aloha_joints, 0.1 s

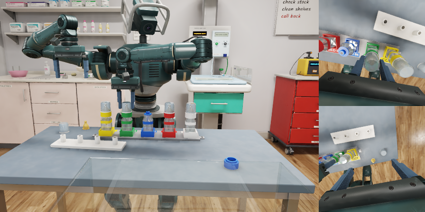R joints 123 68 -91 125 -62 106 -118, 314 -265 263, 0 0 -100, 0 -100 0, 110. L joints 102 9 -93 109 -79 86 -82, 324 -37 138, 0 0 -100, -2 -100 0, 42. Torso joints 349. Base. Camera 1267 150 354, -97 -5 -22, -5 100 1
[1.773, 0.165, -1.620, 1.903, -1.380, 1.495, -1.432, 0.38, 2.144, 1.186, -1.587, 2.189, -1.082, 1.850, -2.067, 1.00, 0.349, 0.000, 0.000, 0.000]

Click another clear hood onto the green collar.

[1.760, 0.163, -1.637, 1.905, -1.397, 1.483, -1.430, 0.29, 2.144, 1.184, -1.587, 2.182, -1.082, 1.852, -2.071, 1.00, 0.348, 0.000, 0.000, 0.000]
